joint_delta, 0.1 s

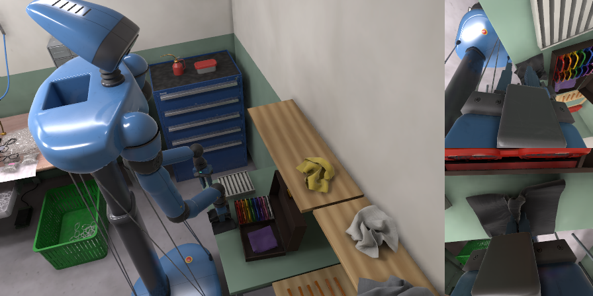R joints -45 5 63 0 -67 42, 324 27 15, 0 0 -100, 5 -100 0, 7. L joints 8 -24 107 16 -80 48, 293 186 118, 9 -25 -96, 84 -49 21, 30. Torso joints 840. Base. Camera 201 -1064 1463, 12 75 -66, 97 -24 -9

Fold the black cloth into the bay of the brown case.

R500498505500497500498 B500500500
